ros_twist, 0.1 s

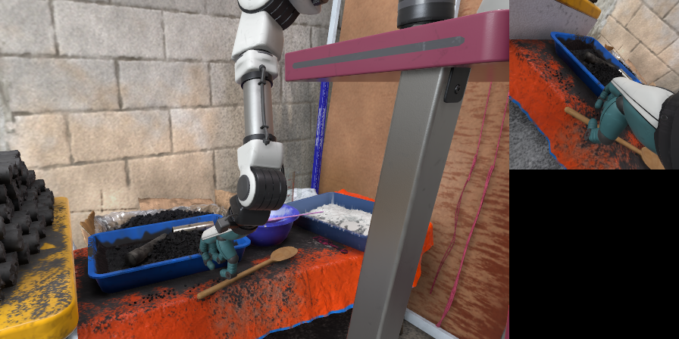R 664 213 33, 4 1 -100, 98 19 4, 13, tips 17 27 106, 17 67 108, 6 43 74, -10 40 67. Camera 46 496 392, 84 -51 -20, -53 -85 -3

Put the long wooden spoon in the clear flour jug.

twist: {linear: {x: -0.005, y: -0.013, z: -0.033}, angular: {x: 0.01, y: -0.01, z: 0.05}}
gripper: {position: 0.013}
thumb: {thumb_x: 0.000, thumb_y: 0.000, thumb_z: 0.000}
index: {index_x: 0.000, index_y: 0.000, index_z: 0.000}
middle: {middle_x: 0.000, middle_y: 0.000, middle_z: 0.000}
ring: {ring_x: 0.000, ring_y: 0.000, ring_z: 0.000}
